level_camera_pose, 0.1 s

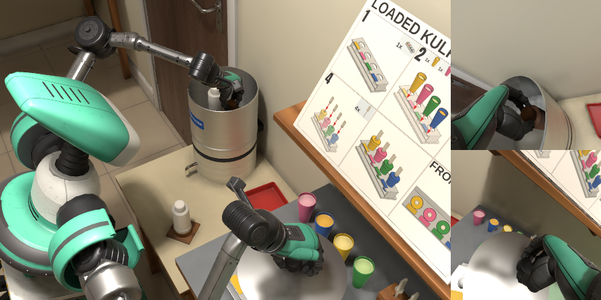R 114 863 518, 0 100 0, 95 0 32, 25, tips 15 26 124, 21 66 125, 4 66 125, -12 61 122, -28 63 109. L -4 991 1124, -1 100 0, -61 0 -80, 22, tips 14 -28 124, 23 -67 125, 5 -65 125, -10 -42 56, -22 -42 51. Base. Camera 1887, -1 73 69, 100 2 0
R529716380500600500595500532025t500500500i500500500m500500500r500500500l500500500 L499748531499600500439500420022t500500500i500500500m500500500r500500500l500500500 B500500500

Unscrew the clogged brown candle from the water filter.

R528715380500600500595499532010t501525492i499487496m500489495 L499747531499600500437500422008t505473490i498514496m500513495
